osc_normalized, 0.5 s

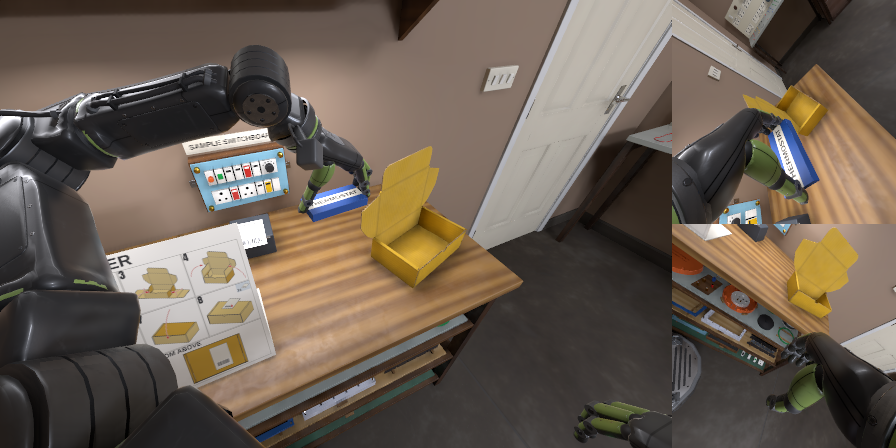R 332 -239 130, 1 2 -100, 64 77 2, 63, tips 15 8 125, 21 86 125, 4 86 125, -13 86 121, -27 88 109. L 430 244 322, 9 16 -98, -84 54 1, 96, tips 15 15 122, 21 -107 124, 4 -105 126, -12 -104 122, -28 -101 104. Base. Head 31 40. Camera 99 40 591, 65 40 -65, 52 -85 0

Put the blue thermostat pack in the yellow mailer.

[-0.014, 0.008, 0.007, -0.002, -0.004, 0.000, -0.31, 0.000, 0.000, 0.000, 0.000, 0.000, 0.000, 0.000, 0.000, 0.000, 0.000, 0.000, 0.000, 0.000, 0.000, 0.000, -0.017, 0.010, 0.004, -0.002, -0.004, 0.000, -0.90, 0.000, 0.000, 0.000, 0.000, 0.000, 0.000, 0.000, 0.000, 0.000, 0.000, 0.000, 0.000, 0.000, 0.000, 0.000, 0.111, -0.081, 0.000, 0.000, 0.000]
